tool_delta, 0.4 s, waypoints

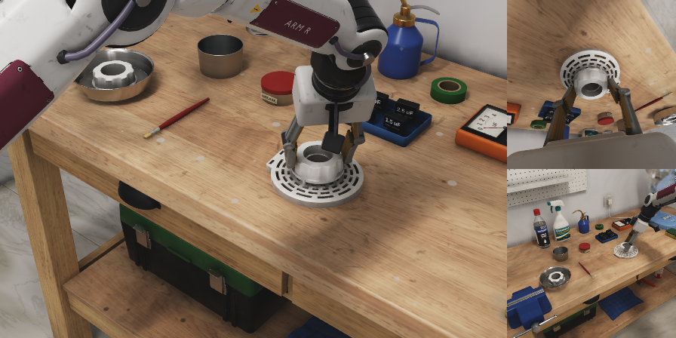R 95 633 892, -5 91 40, -99 0 -13, 72. Camera 685, 0 60 80, 100 0 0

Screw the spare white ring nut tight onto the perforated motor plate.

R504504510525500557490
